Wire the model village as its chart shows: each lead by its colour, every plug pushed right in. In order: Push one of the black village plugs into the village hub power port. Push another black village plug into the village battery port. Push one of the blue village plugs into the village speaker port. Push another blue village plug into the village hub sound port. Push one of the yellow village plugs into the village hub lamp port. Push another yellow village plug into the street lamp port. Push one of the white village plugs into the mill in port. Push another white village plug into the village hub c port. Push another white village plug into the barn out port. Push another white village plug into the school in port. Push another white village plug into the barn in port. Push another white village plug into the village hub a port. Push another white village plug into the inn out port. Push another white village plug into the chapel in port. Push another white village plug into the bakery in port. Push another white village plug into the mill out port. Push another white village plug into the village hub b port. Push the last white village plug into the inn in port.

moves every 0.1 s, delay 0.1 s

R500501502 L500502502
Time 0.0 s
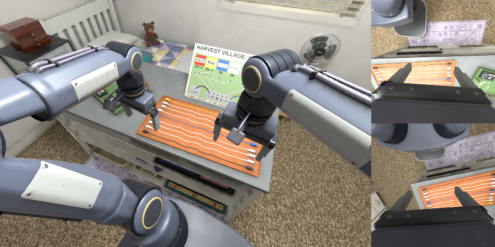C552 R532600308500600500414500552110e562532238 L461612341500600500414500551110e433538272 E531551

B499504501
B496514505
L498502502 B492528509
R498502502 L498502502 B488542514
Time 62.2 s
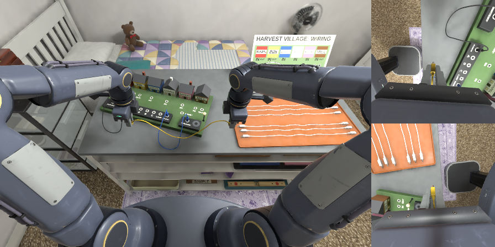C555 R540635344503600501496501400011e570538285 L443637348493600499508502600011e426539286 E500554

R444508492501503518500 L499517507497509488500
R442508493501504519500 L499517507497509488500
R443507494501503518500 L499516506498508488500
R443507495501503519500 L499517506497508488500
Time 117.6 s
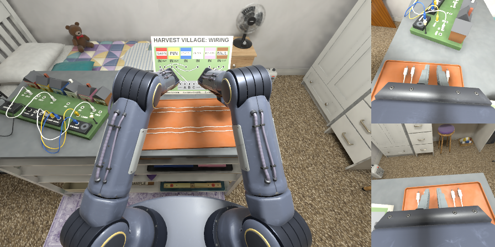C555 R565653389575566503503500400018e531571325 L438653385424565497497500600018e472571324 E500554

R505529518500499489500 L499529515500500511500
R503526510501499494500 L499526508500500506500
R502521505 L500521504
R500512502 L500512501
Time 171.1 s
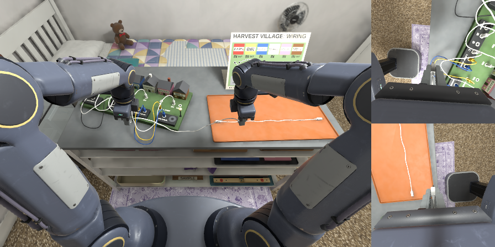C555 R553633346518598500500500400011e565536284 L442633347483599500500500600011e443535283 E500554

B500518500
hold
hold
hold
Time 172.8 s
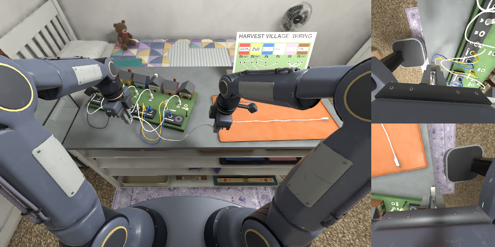C555 R526641342489599501494501400011e561537287 L442636351513599493524504597011e432539290 E500554

R456513495501503514500 L501505507497511485500
R458513496501503514500 L502505507497511485500
R459512498501502514500 L505504509496511485500
R463510506501501514500 L514505521496509488500
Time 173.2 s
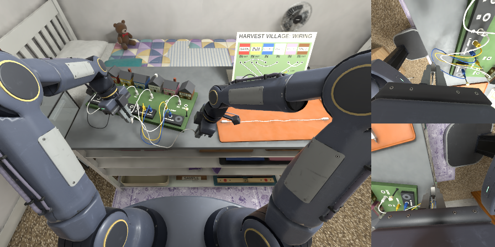C555 R508646339470595504490501401011e560539291 L442638353532593484540501592011e428544297 E500554

R468509516500500513500 L523505535496508492500
R478506529500498510500 L530504542497505494500
R486504538501496508500e502516524 L532503542498502495500
R493502541501496506500 L529502540499494497500
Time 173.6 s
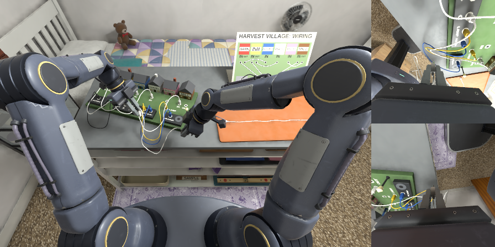C555 R495649345454589504490499400011e560545301 L450639365542587475550500586011e429554311 E500554

R497502543501497505500 L526501540499486499500e515513516
R500501544500501503500 L524501541500481499500e515511512
R501501545500505501500 L523502541500480500500
R503502544500507500500 L519503538500481500500
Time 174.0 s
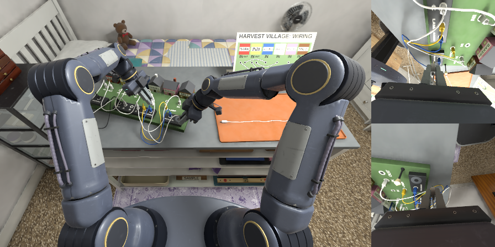C555 R493649362448585503494500400011e560553311 L461639381548586481537500593011e435562320 E500554

R504502544500507500500 L515503535501481500500
R506504544500507500500 L512505534501481500500
R507505541501507500500 L509505532500481500500
R509506539501508500500 L508507531500481500500
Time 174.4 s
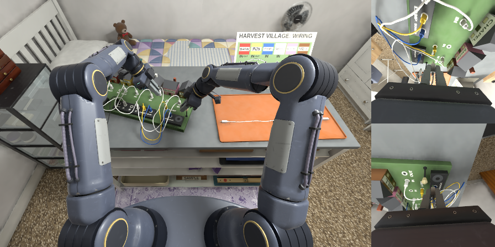C555 R494649379449586507484499401011e556559318 L468640395551586495510500599011e439567325 E500554

R510507535500508500500 L507509528500482500500
R510510532500508500500 L506521520501488500500
R509514527500507500500 L505533513
R505518518 L503538507
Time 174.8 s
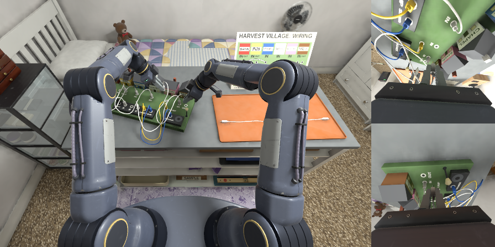C555 R498652394450586513474500404011e554566324 L471644406551586507487500599011e441572328 E500554

R502520510 L502537505
R500518505 L500528503
R500514503 L500520501
R500508503 L500510501
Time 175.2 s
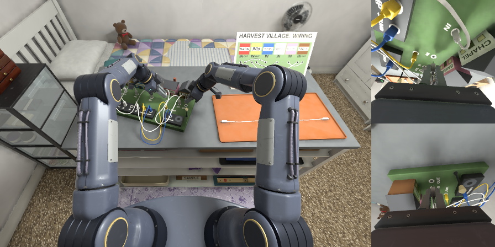C555 R499658399451586515470500404011e554572327 L472658407551586507486500599011e441579332 E500554

R500504502
hold
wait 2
R500503502 L501504501
R500505502 L502506501
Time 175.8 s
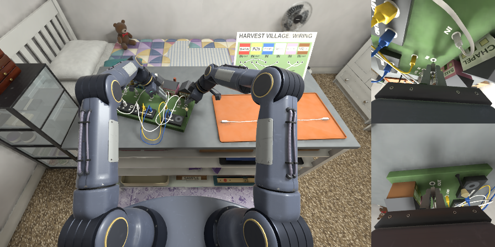C555 R499660399451586515470500404011e554573328 L472660407551586507486500599011e441580332 E500554

R500506502 L502507501
R500507502 L500507502
R500508501 L500508501
R500510501 L500510501
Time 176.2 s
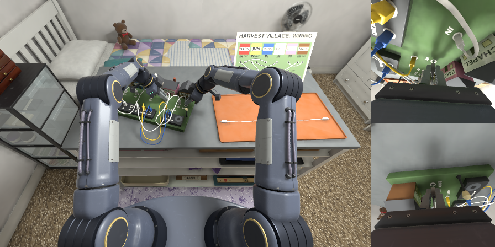C555 R499662399451586515470500404011e554574329 L473662407551586507486500599011e442581333 E500554

R500512501 L499513501
R500514501 L499514501
R500513501 L500513501
hold
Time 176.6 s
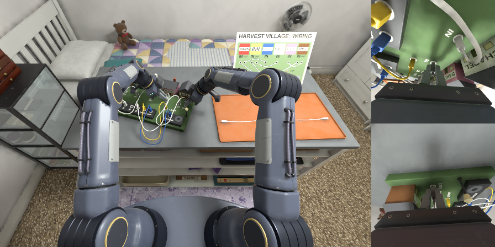C555 R499663400450585516470500404011e554575330 L473664408552585508486499599011e441583334 E500554

hold
hold
R500504501 L500504501499500501500e505494498
R500501501 L500501501
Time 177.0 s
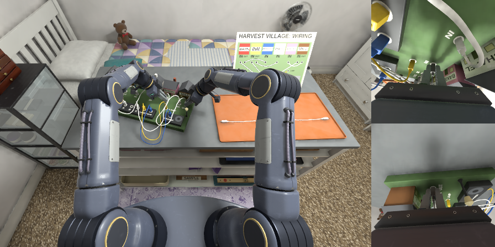C555 R499664400450585516470500404011e554576330 L473665408552585508486499599011e441583334 E500554

R500500501 L500500501
hold
hold
R500500501500500500510 L499500501500500500510
R500500501500500500507 L499500501500500500507
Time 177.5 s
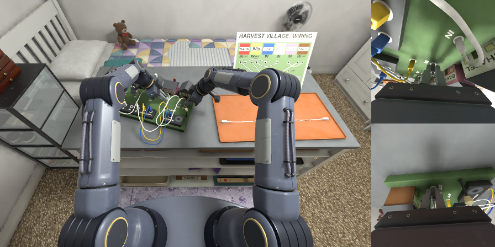C555 R499664399451586515471500404011e554575329 L473665407551586507486500599011e442583333 E500554

hold
hold
hold
hold
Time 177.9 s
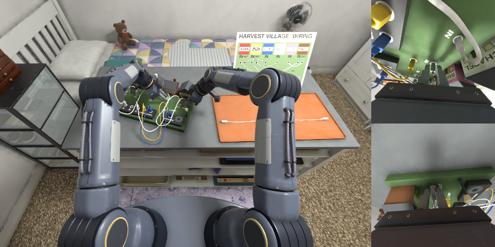C555 R499664399451586515470500404018e554575329 L472664407551586507486500599018e442582333 E500554

R503498500 L498499500
R507490499 L494491500
R511480498 L490482500
R514472497499500498500e503476485 L487475500500500501500
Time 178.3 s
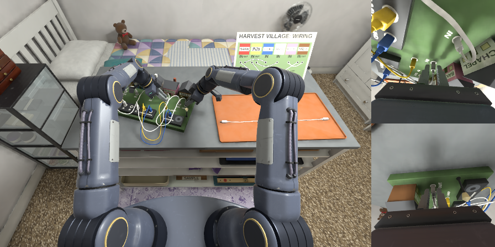C555 R501661399451586515470500404018e555574328 L471661407551586507486500599018e442581333 E500554

R514463497498500495500e496472482 L487468499499500504500
R511456497498500492500 L489460499499500507500
R514454494497499490500 L490455496498500510500
R521459487496498487500 L489457490498501511500
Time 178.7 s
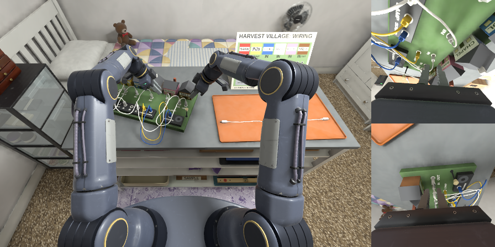C555 R506644397457589514470501404018e554564322 L466646406545589507486500599018e441574329 E500554

R530471479497496485500 L487467481498502513500
R538483471497493484500 L483479469499503516500
R544493466497492484500 L482488460499504517500
R545496465497492484500 L481494456498504517500e513461463
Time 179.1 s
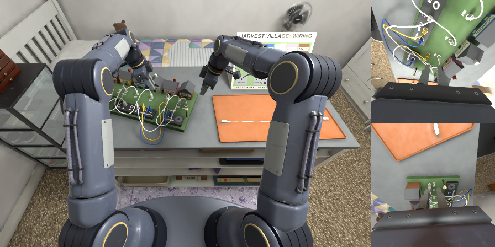C555 R520633387476597507477502403018e553554314 L460634396527596504489499599018e445561321 E500554

R545497465497492484500 L480496454498504517500
R546497465497492484500 L479496454498504517500
R545496465497492484500 L479496454498504517500
R546496465497491483500 L479496453498504518500
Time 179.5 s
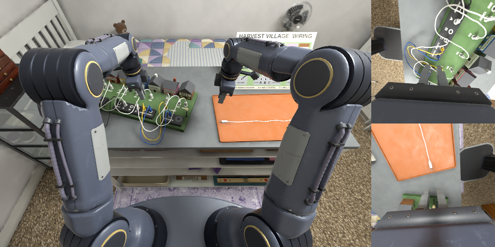C555 R538631372497600503489502401018e556545303 L451631377504600502495499600018e449547306 E500554

R540497470497492485500 L482496459498504516500
R531498477498494489500 L486497469499503512500
R520499486499497493500 L491499481499502508500
R509500494499498496500 L495501491
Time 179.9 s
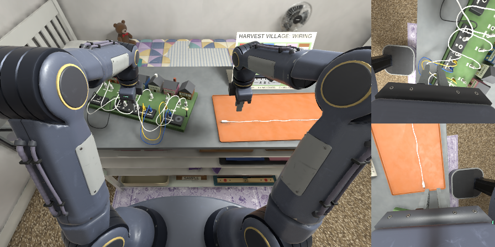C555 R553629360515599500499501400018e560540293 L444629362484599501500499600018e450539293 E500554

hold
L500502502
R500502501
hold
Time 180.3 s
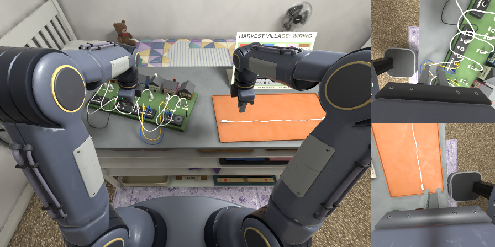C555 R554628360518598500500500400018e560539292 L444629360482598500500500600018e450538291 E500554

hold
hold
R500502501
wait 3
B500498500
B500491500
B500482501
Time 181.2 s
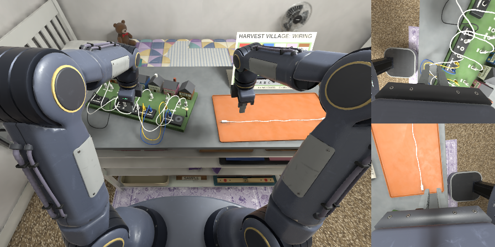C555 R554629359518598500500500400018e560539292 L444629360482598500500500600018e450538291 E500554

B501471501
B501462501
B501453501
L501501501 B500445502
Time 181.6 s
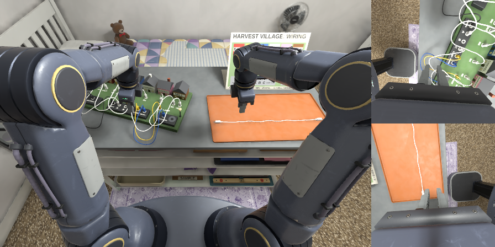C555 R554629359518598500500500400018e561539292 L444629360483598500501500600018e451538291 E500554

B501440502
B501434502
B501430501
B501428502
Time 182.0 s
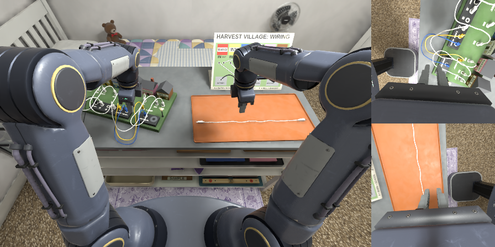C555 R554629359518598500500500400018e560539292 L444629360482598500501500600018e451538291 E500554

B501428502
B501427502
B501428502
B501433502
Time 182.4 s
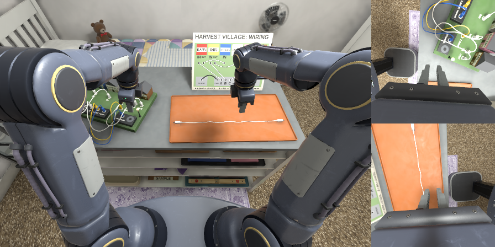C555 R554629359518598500500500400018e561539292 L444629360482598500500500600018e451538291 E500554

B501438502
B501443501
B501452501
B501459501
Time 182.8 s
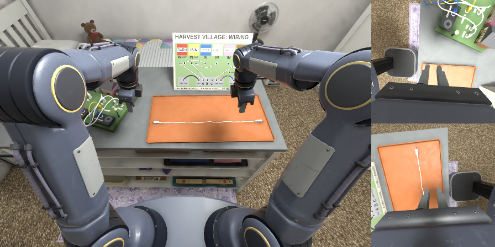C555 R554629359517598500500500400018e559539292 L444628360482598500500500600018e450538291 E500554

B500468501
B500479500
B500489500
hold
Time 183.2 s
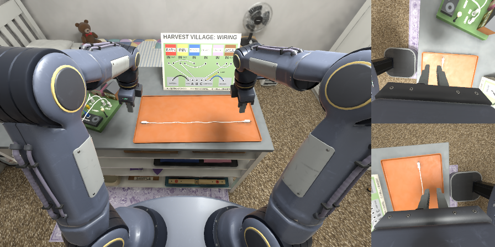C555 R554629359517598500500500400018e559539292 L443628360482598500500500600018e449538291 E500554

hold
hold
hold
R501503502500500499500 L500503502500500501500
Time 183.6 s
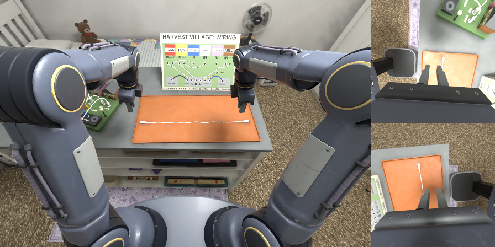C555 R554629359518598500500500400018e560539292 L444629360482598500500500600018e450538291 E500554

R505509505500500495500 L500509504500500505500
R509516509500500489500 L500516507500500511500
R513522512500500484500 L500522511500500516500
R516524514500499482500 L500524513500500518500
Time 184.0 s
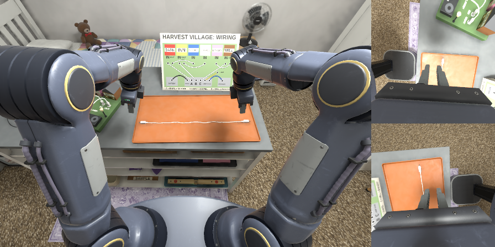C555 R556632361525597500500500400018e558540295 L444631361475597500500500600018e454539294 E500554

R517526514500499481500 L500526513499499519500
R517525514500500481500 L501526512500499519500
R516526515500500480500 L501526512500500520500
R516525515501499480500 L500525512500500520500
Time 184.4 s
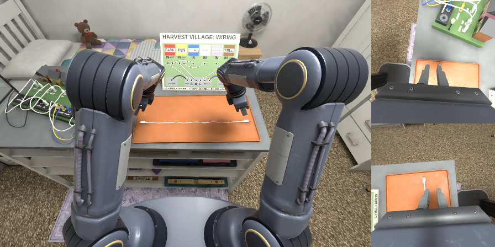C555 R563641366549587500500500400018e548546305 L444641366451587499499500600018e470548302 E500554

R515524514501499480500 L500525513500500519500
R515524514500499480500 L501525512500500520500
R516524515500500480500 L502525512500500520500e538543512
R515525514500500481500 L502525512500499519500e534546512
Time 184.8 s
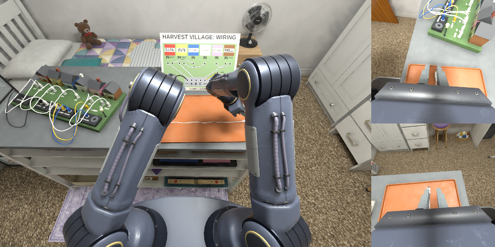C555 R569651371571570501501500400018e535557316 L444651370429570499499500600018e486563310 E500554

R512527511500499485500 L501527511500500515500e525542510
R508529508500499489500 L500528508500500511500e516535509
R505526505 L500526504e510525506
R501520503500500498500 L500521502
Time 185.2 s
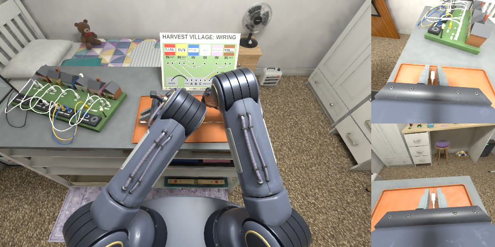C555 R574661376585553501501500400018e526572325 L445661374415553499499500600018e497582315 E500554

R500512501 L500513501
hold
hold
hold
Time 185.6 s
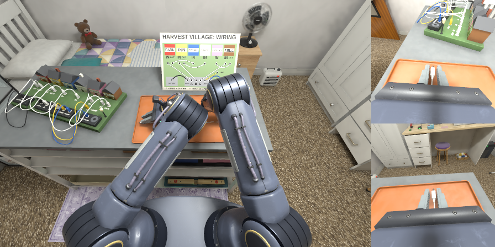C555 R575666376586552501501500400018e524577327 L445666374414552499499500600018e498586317 E500554

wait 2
R500504501 L500504501499500501500
R501507501501500500500 L500507501
R501509501 L500509501
R500509501 L500509501e496497502
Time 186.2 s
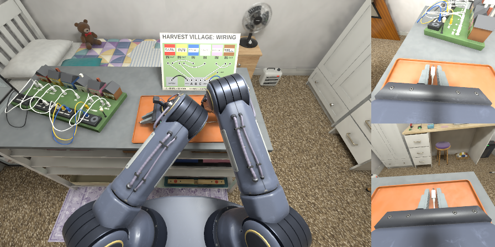C555 R575668376586552501501500400018e524578327 L445668374414551499499501600018e498587317 E500554

R499511501 L500511501e496499503
R499512501 L499511501e498501502
R500509501 L500509501e501500499
Le501497498
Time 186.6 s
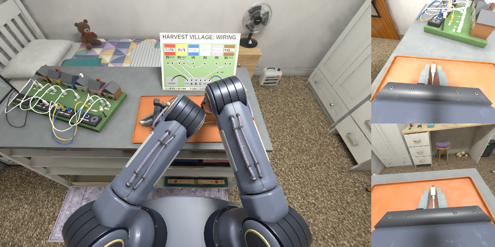C555 R575671376586551502501501400018e524580328 L445671374414551499499500600018e497589319 E500554

hold
hold
R500502501500500500482 L500502501500500500482
hold
hold
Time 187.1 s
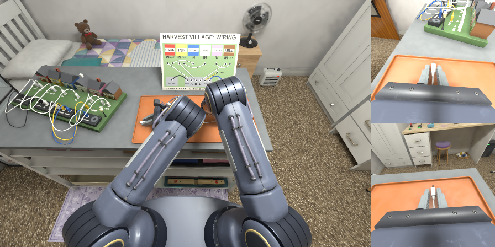C555 R575671376586551502501501400016e524581329 L445671374414551499499500600018e497589319 E500554

hold
hold
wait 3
R498493501 L500492501
R497483500500500501500 L501482500500500499500
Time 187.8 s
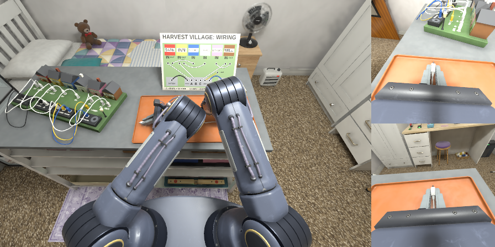C555 R575671376586551501501501400011e524581329 L445671374414551499499500600011e497589319 E500554

R494475495500500505500 L501475495500500494500
R491474488499500510500 L500474489500500489500
R487475482499500515500 L499475483500500485500
R486477479499501518500 L498477481500500482500
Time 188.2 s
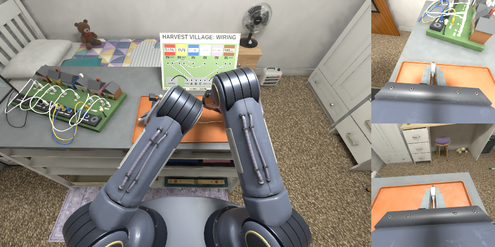C555 R572661372580559502502500400011e527570323 L445661371420560499499500600011e494577315 E500554

R485478478499501519500 L498478479500500481500
R484478478499501519500 L498478479500500480500
R484478477499501520500 L499478479500500481500e460454471
R484477477500501520500 L498477479500499480500e457458469
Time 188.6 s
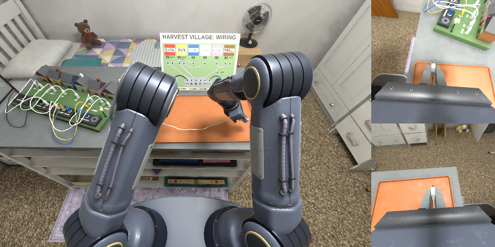C555 R566651363562579501501500400011e538552312 L444651362439579500500500600011e481556306 E500554

R484477477500501520500 L498477479500500480500e453462467
R484477477499501520500 L498476479500500480500
R484477478499500519500 L499477479499500481500
R484476478499500519500 L499477480499500481500
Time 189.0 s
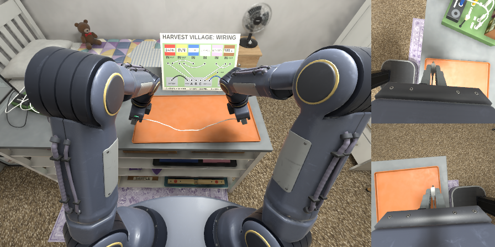C555 R559641353537593500500500400011e553541297 L444641353463593500500500600011e463541294 E500554

R487481482499500515500 L499481483500500485500
R490487488499501511500 L499486488500500489500
R494494495499501506500 L500494495499500494500
L500499499
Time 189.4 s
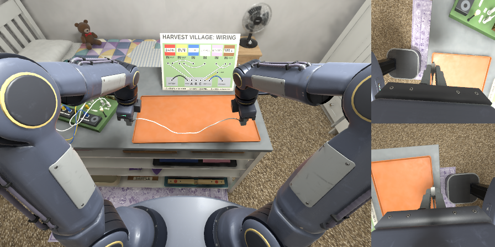C555 R554633346518598500500500400011e563537285 L443633346482598500500500600011e446534283 E500554

hold
hold
hold
hold
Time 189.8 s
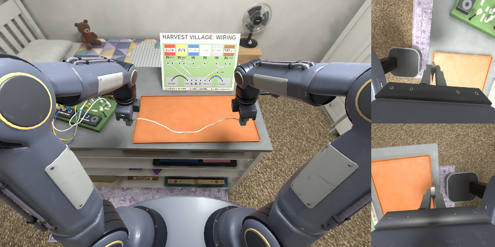C555 R554633346518598499500500400011e563536284 L443633346483599499500501600011e445534282 E500554

R500501501
hold
B500501500
B501506500
B502513500
B502520500
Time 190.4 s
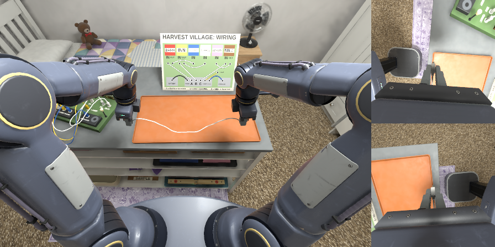C555 R554633346518598500500500400011e563536284 L443633346483599499500501600011e444534283 E500554

B503526500
B504533500
B505540499
B505546499
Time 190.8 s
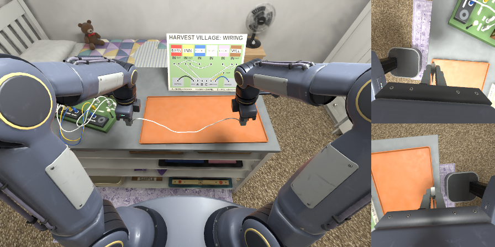C555 R554633346518598500499500400011e563536284 L443633346483599499500501600011e444534283 E500554

B506550500
B506555500
B507562500
B507565499
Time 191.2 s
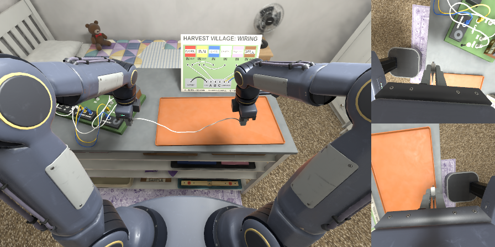C555 R554633346518598500500500400011e563536284 L443633346483599499500501600011e444534283 E500554

B508567499
B508570499
B509573500
B509577500
